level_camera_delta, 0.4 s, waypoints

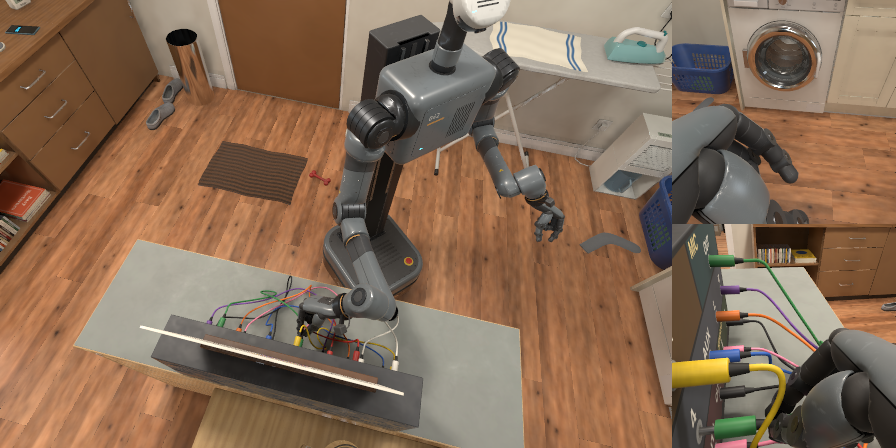R -39 967 262, -32 84 -44, -76 4 65, 0, tips 15 42 124, 24 52 125, 6 44 69, -13 41 62. L 728 989 580, -1 82 -57, -97 -14 -19, 12, tips 17 -27 123, 25 -66 125, 6 -44 75, -13 -40 67. Base. Camera 1076, 4 85 52, 100 -5 0

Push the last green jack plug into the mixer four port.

R498501497497496496500t502492500i500506499m500500505r500500504 L500500499500500500500t500501500i500500500m500500499r500500500 B500500500
